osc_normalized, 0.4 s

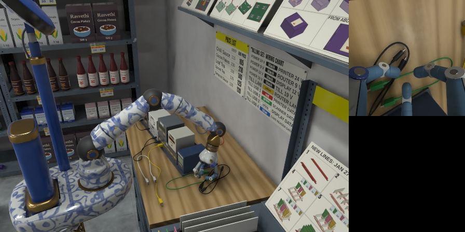R 526 -155 911, -33 -6 -94, -60 78 16, 27, tips 0 -21 133, 18 11 133, -19 10 133. Base. Camera -29 -1042 1790, 37 80 -46, 90 -43 -2

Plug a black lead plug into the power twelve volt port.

[0.019, 0.078, -0.055, 0.011, 0.016, 0.265, 0.63, 0.000, 0.000, 0.000, 0.000, 0.000, 0.000, 0.000, 0.000, 0.000, 0.000, 0.000, 0.000]
